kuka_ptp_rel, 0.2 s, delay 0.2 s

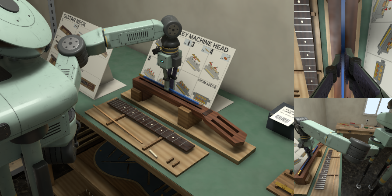R joints -52 113 86 82 67 97 -123, 776 74 995, 0 0 -100, 100 1 0, 6. Torso joints 618. Base. Camera -161 -802 1718, 58 62 -52, 73 -68 0

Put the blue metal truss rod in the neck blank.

PTP_REL {A1 -0.07, A2 -0.19, A3 0.15, A4 0.34, A5 0.15, A6 -0.29, A7 -0.17}
GRIP(0.0)
